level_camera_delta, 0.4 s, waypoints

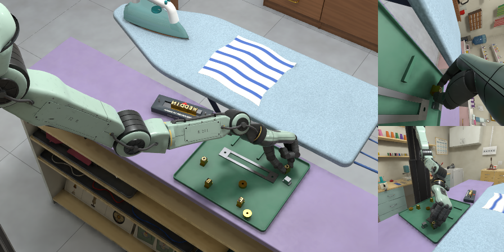R 302 1377 999, 36 82 -44, 81 -4 58, 3, tips 20 39 148, 22 70 150, 8 52 79, -13 49 71. Camera 1408, -1 76 65, 100 1 0

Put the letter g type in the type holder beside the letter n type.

R490457506500500500497t502517494i503483494m500501497r500502497
